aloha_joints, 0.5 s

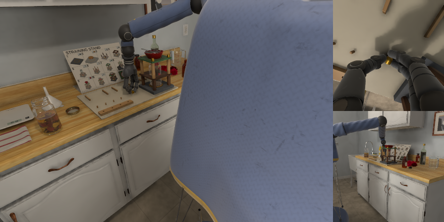R joints 108 26 -118 94 -67 10 -135, 844 -128 947, 8 1 -100, 37 -93 2, 6, tips 0 -17 176, 15 7 176, -15 17 178. Torso joints 695. Base. Camera -110 419 1426, 64 -57 -52, -68 -73 -2
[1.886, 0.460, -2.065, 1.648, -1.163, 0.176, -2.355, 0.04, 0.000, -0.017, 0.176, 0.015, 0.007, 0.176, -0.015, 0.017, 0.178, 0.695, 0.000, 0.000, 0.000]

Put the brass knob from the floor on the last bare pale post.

[1.954, 0.555, -2.074, 1.911, -1.047, -0.192, -2.213, 0.00, 0.000, -0.014, 0.175, 0.015, 0.008, 0.177, -0.015, 0.011, 0.176, 0.695, 0.000, 0.000, 0.000]
